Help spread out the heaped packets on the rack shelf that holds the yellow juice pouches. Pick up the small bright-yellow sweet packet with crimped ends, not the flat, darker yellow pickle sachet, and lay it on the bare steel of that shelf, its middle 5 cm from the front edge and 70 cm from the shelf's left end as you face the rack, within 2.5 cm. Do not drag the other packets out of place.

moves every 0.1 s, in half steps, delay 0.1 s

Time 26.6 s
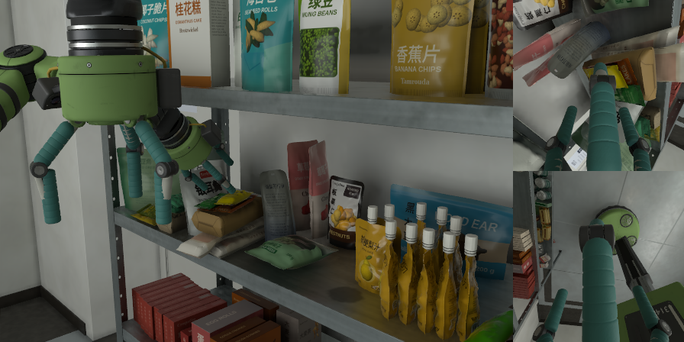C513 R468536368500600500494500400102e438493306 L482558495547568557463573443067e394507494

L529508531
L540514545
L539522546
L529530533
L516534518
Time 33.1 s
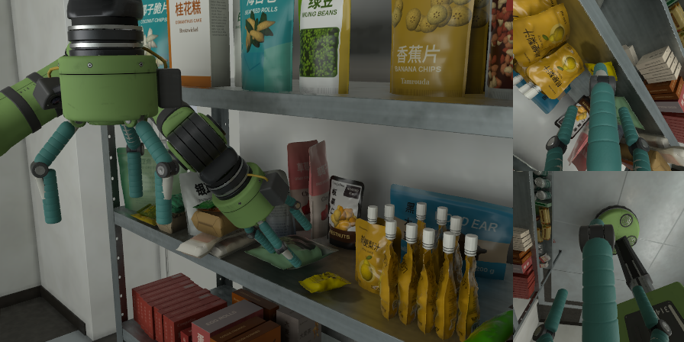C513 R468536368500600500495500400102e438493306 L511570439556575534436566460066e436502469

L425456439e491484494
L444466454e496488493
L468482475
hold
hold
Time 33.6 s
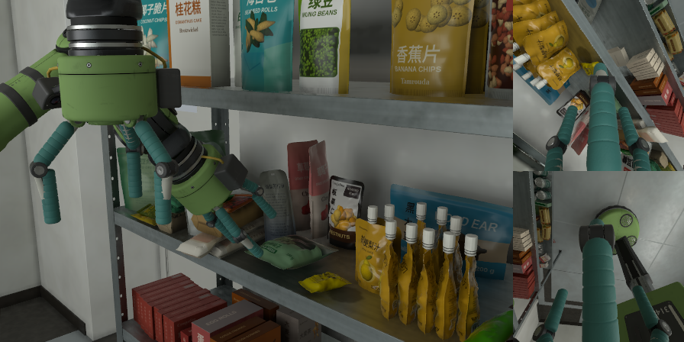C513 R468536368500600500494500400102e438493306 L498563429556575534436566460066e433498468

hold
hold
hold
hold
hold
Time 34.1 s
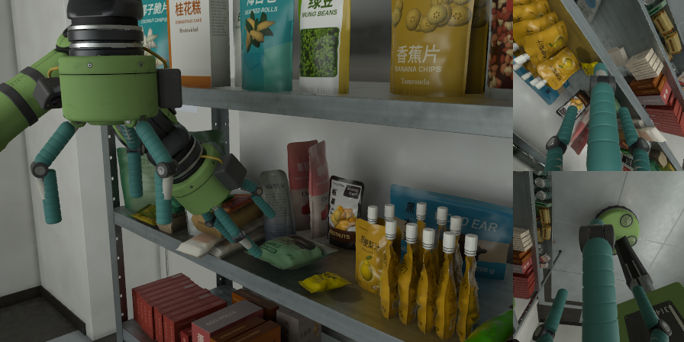C513 R468536368500600500494500400102e438493306 L498562429556576534436565460066e433498467

L500500500
hold
hold
hold
hold
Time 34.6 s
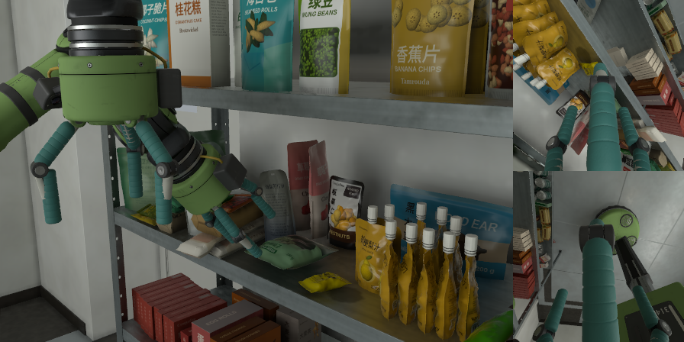C513 R468536368500600500494500400102e438493306 L498562429556576534436565460066e433498467

done
